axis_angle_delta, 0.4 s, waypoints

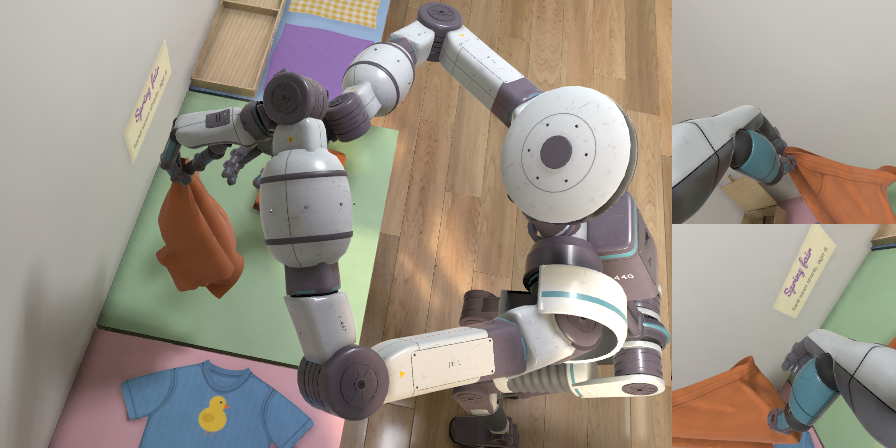R 767 5 1077, 37 93 -9, 79 -36 -49, 72, tips 22 13 153, 29 104 154, 6 105 154. L 813 174 1313, 28 22 -93, -91 -24 -33, 0, tips 33 -55 150, 29 -73 156, 7 -61 150. Base. Camera 481 874 2389, 5 -52 -85, -98 -19 6

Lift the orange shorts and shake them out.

right position: 0.3 2.0 0.6; rotation: -0.16 0.64 -0.75 5.0; gripper: 6.2; thumb: 0.0 0.5 0.0; index: 0.0 -0.6 0.0; middle: 0.0 -0.6 0.0
left position: 0.0 0.0 0.0; thumb: -0.8 -2.0 -1.0; index: 0.0 2.3 -0.9; middle: 0.0 0.0 0.0
base: 0.0 0.0 0.0
